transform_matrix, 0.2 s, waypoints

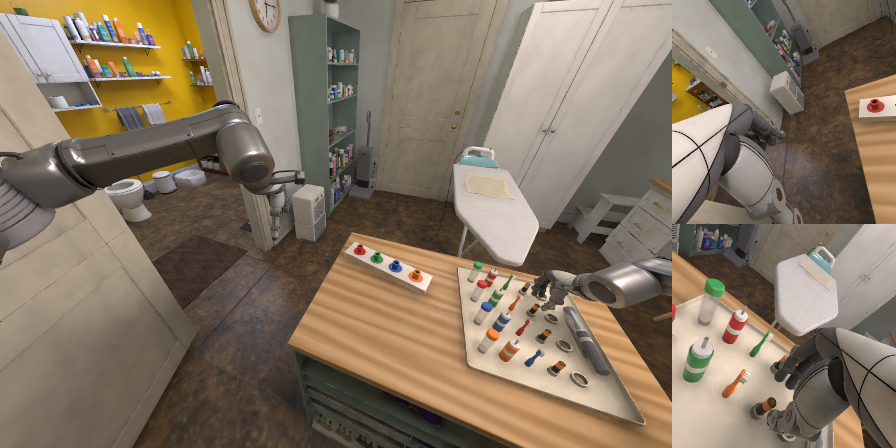R 520 -673 81, 3 -2 -100, 90 -43 4, 35, tips 14 26 134, 26 76 136, 7 76 135, -11 44 71. L 639 92 337, 0 0 -100, -100 0 0, 104, tips 9 10 133, 25 -112 135, 6 -113 135, -11 -113 131. Base. Camera 143 -10 663, 82 -7 -57, -8 -100 0
right matrix: 0.435 0.900 0.031 0.520 0.900 -0.435 -0.018 -0.673 -0.003 0.036 -0.999 0.081; gripper: 0.035; thumb: 0.014 0.026 0.134; index: 0.026 0.076 0.136; middle: 0.007 0.076 0.135; ring: -0.011 0.044 0.071
left matrix: 0.000 -1.000 -0.002 0.639 -1.000 0.000 0.002 0.092 -0.002 0.002 -1.000 0.337; gripper: 0.104; thumb: 0.009 0.010 0.133; index: 0.025 -0.112 0.135; middle: 0.006 -0.113 0.135; ring: -0.011 -0.113 0.131
base: 0.000 0.000 0.000

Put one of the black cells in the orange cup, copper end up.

right matrix: 0.435 0.900 0.032 0.519 0.900 -0.434 -0.018 -0.673 -0.003 0.036 -0.999 0.073; gripper: 0.033; index: 0.026 0.074 0.136; middle: 0.007 0.075 0.135; ring: -0.011 0.044 0.072
left matrix: 0.000 -1.000 -0.001 0.639 -1.000 0.000 0.001 0.092 -0.001 0.001 -1.000 0.337
